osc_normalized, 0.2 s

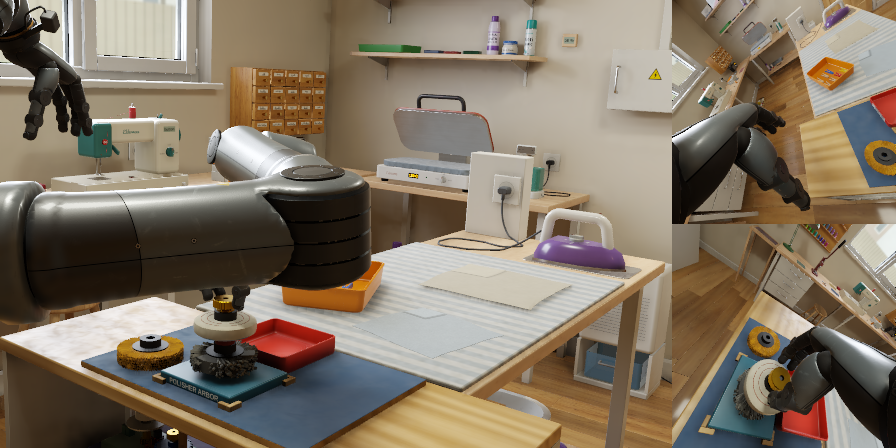R 580 -227 981, -2 -1 -100, 51 86 -2, 44, tips 17 16 124, 26 77 125, 6 77 124, -13 40 66. L 616 74 1193, 0 0 -100, -100 0 0, 96, tips 17 13 122, 29 -106 123, 6 -107 125, -18 -107 121. Camera -351 -669 1291, 94 29 -19, 30 -95 4

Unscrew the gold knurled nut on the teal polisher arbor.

[0.003, -0.002, 0.001, -0.006, -0.010, -0.549, 0.08, 0.000, 0.000, 0.000, 0.000, 0.000, 0.000, 0.000, 0.000, 0.000, 0.000, 0.000, 0.000, 0.000, 0.000, 0.000, 0.000, 0.000, 0.000, -1.00, 0.000, 0.000, 0.000, 0.000, 0.000, 0.000, 0.000, 0.000, 0.000, 0.000, 0.000, 0.000]
